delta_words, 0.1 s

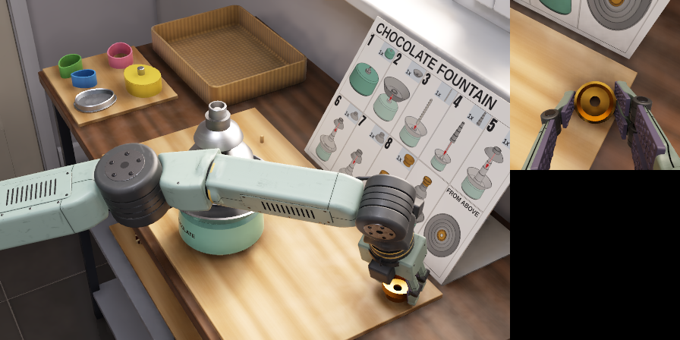R 225 866 817, 22 91 34, 84 0 -55, 48. Base. Camera 1767, 0 62 79, 100 0 0

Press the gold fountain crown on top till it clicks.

R left 5 up 20 away 3 tipaway 0 close 9
